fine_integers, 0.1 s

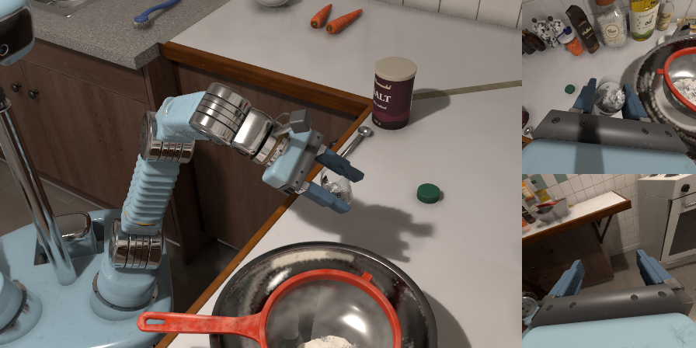R 337 -281 935, 73 64 -26, 64 -76 -10, 94. L 424 582 1075, 34 77 -54, 70 -59 -40, 46. Camera 1061 351 1681, -76 12 -64, 20 98 -5
33670,-28054,93549,-20607,-6623,-15266,9400,42366,58180,107474,-21551,-7335,-8413,4560

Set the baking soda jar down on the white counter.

33661,-28062,93556,-20603,-6619,-15283,9400,40083,58434,106040,-21250,-9238,-8776,3600
